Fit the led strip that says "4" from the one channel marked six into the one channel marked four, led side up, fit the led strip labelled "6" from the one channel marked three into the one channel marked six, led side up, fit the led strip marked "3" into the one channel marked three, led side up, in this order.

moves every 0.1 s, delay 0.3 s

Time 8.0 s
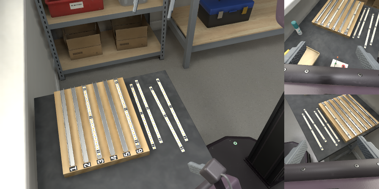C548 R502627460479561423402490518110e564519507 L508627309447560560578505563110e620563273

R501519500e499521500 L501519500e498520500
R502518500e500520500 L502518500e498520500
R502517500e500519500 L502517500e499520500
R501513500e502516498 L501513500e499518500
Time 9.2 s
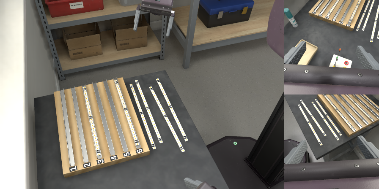C548 R502644460479561423402490518110e565537507 L508644309447560560577505563110e620581273

R485510489513496500500
R482512488516495499500
R482512487517494499460
R482512487517494500460
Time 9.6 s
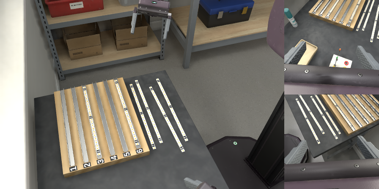C548 R500645458482566427402488515109e562536506 L508644309447560560578505563110e620581273

R482512487516494500460
R482512487516494500460
R481511487517494500460
R481511487517495500469
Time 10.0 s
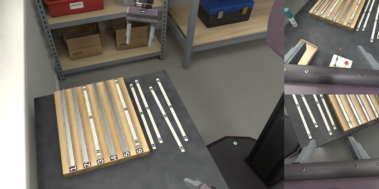C548 R490652452489584446401487501068e552536501 L508644309447560560578505563110e620581273

R481511487516495500500
R481512487516494500500
R482512486516494500500e466503455
R482512486517494500500e469510458
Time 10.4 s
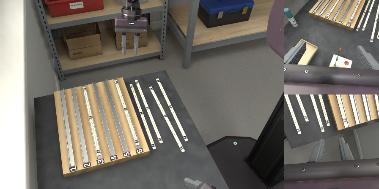C548 R481658446493595468401489490030e539537492 L508644309447560560577505563110e620581273

R482512487517494500500e472515461
R483512489516494499500e474517459
R484512490514495500500e478518459
R487513494511496500500e483519469
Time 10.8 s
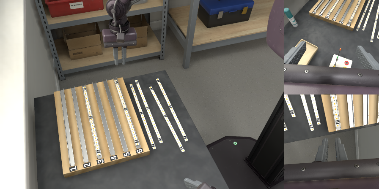C548 R473664440495600492403494479015e525539475 L508645309447560560577505563110e621581273

R491513498507497500500e487520480
R495511501e491517491
R498509504501500501500e495513498 L502499501
Re497508499
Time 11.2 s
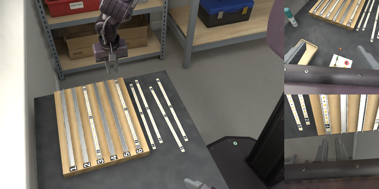C548 R466670436496599511404500471015e516546459 L508644309447560560577505563110e621581273

R501501501
hold
hold
hold
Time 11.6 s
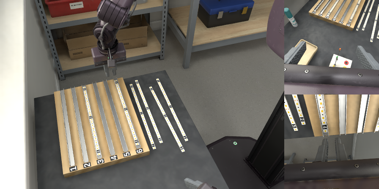C548 R464673437496599513404500471015e514551458 L508644309447560560578505563110e621581273

hold
R502498501
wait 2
R501499501
hold
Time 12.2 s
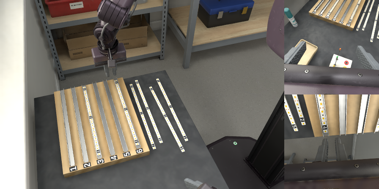C548 R465673437496599513404500471015e514551458 L508644309447560560578505563110e621581273

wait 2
R500497502
R499493505
R498489508501501501500
R497485510501502503500
R496482513501502503500
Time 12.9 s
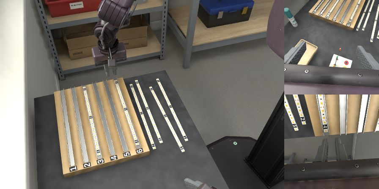C548 R465673438496599513404500471015e515550459 L508644309447560560578505563110e621581273

R496478515500502503500
R496475517500503504500
R498473520501504504500
R499472521501504504500
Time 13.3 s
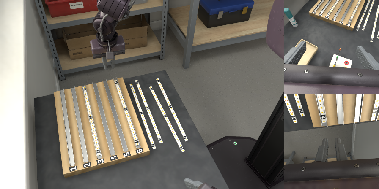C548 R463667442493599514404497473015e517547462 L508644309447560560578505563110e621581273

R501471522500504504500
R503471522499504504500
R506471522499504504500
R509473521499504503500e519492523
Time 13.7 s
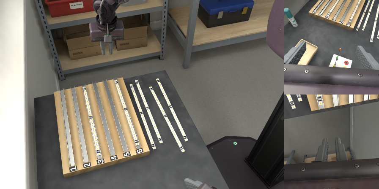C548 R461657449489598515403492477015e522540469 L508644309447560560578505563110e621581273

R511474519498504503500e520495525
R513477516498504503500e521496524
R515480513497503503500e521498523
R517482510496502502500e522502523
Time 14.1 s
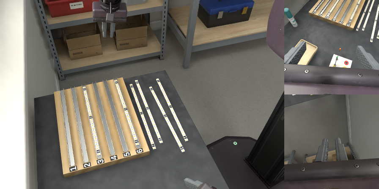C548 R463643459483598514402485484015e532534480 L508644309447560560578505563110e621581273

R518484507496502502500e521505523
R518487503496501502500e519508522
R518490499495500502500e518510521
R519492495495499501500e517513520
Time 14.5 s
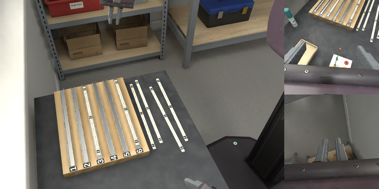C548 R469634465479597510403481489015e543534493 L508644309447560560578505563110e621581273

R518492492495498501500e514515518
R517493489495497502500e512517516
R516494487496496502500e510518515
R516495486496495502500e508519513
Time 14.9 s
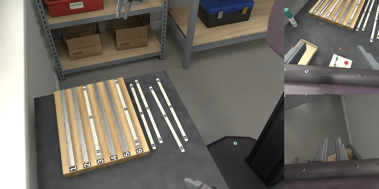C548 R477630465477597503403477491015e552538503 L508644309447560560578505563110e621581273

R514494484496495502500e505519511
R513494484496495502500e502519509
R513495484497494502500e501518508
R511495484497494502500e499517506
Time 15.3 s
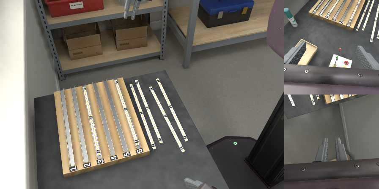C548 R483627459474596494405473487015e558546510 L508644309447560560578505563110e620581273

R510495485498494502500e497516504
R509494486498495502500e497514503
R508495489498496502500e498513503
R506496490499496502500e496511502
